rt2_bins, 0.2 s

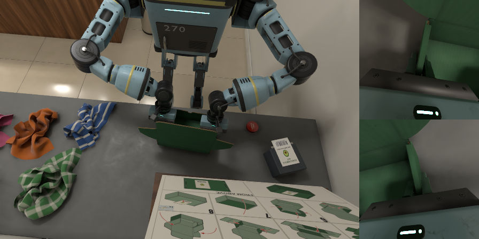R 499 -67 30, 45 -4 -89, -8 -100 1, 13. L 517 162 24, 44 4 -90, -9 -99 -9, 15. Base. Camera 858 29 896, -44 -2 -90, -10 99 3

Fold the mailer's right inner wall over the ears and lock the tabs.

0 128 128 128 129 129 127 239 128 128 128 128 128 128 224 128 128 128
